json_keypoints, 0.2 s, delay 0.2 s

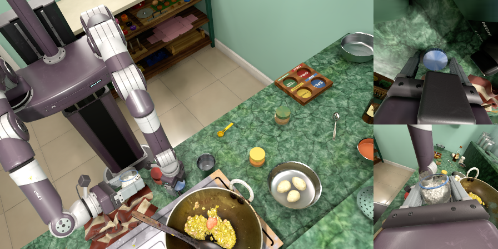R 536 4 287, -11 96 -27, 88 22 43, 65. L 495 128 12, 0 0 -100, 53 -85 0, 76. Base. Camera 1008 33 1050, -56 22 -80, 55 82 -16
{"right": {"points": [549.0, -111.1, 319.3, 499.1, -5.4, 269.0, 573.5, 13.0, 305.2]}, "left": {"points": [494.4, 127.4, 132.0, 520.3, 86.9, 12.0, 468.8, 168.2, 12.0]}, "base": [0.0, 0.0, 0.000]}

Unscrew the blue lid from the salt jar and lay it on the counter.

{"right": {"points": [549.3, -111.1, 319.3, 503.7, -4.3, 271.1, 569.6, 11.9, 303.1]}, "left": {"points": [494.3, 126.7, 179.8, 513.9, 82.7, 59.8, 475.0, 170.7, 59.8]}, "base": [-0.1, -0.1, 0.000]}
